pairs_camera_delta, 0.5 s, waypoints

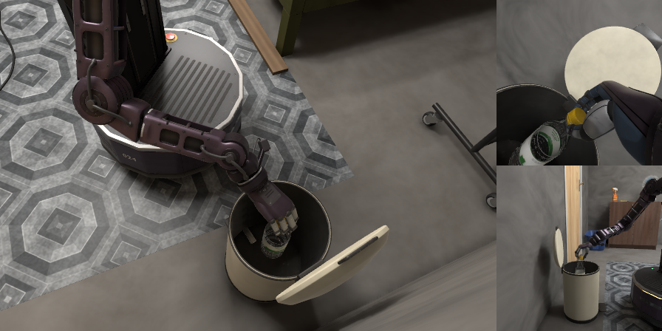R 76 119 778, 17 63 76, 71 46 -54, 24, tips 12 21 105, 18 57 105, 3 58 105, -10 52 103, -23 54 92. Camera 1137, 8 -48 -87

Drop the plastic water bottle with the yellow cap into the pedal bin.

position x=-5 y=+40 z=+89 rotation rx=-0.4 ry=+0.9 rz=+3.3 grip=-15 thumb thumb_x=+1 thumb_y=+11 thumb_z=-3 index index_x=+0 index_y=-5 index_z=-1 middle middle_x=+1 middle_y=-5 middle_z=-1 ring ring_x=+0 ring_y=+0 ring_z=+0 little little_x=+0 little_y=+0 little_z=+0
